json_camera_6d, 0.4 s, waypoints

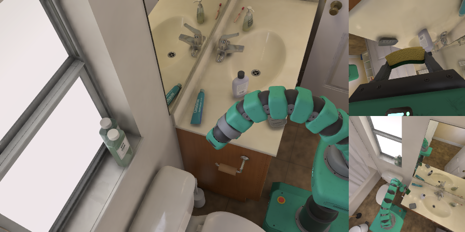R 292 21 1486, 52 -31 80, -81 -47 34, 78. Camera 1759, -12 -57 -81
{"arm": {"position": [0.292, 0.021, 1.486], "rotation": [-0.266, 0.826, 0.497, -0.814, -0.469, 0.343], "gripper": 0.078}}

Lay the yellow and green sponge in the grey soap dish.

{"arm": {"position": [0.362, -0.004, 1.522], "rotation": [-0.357, 0.756, 0.549, -0.607, -0.635, 0.478], "gripper": 0.076}}
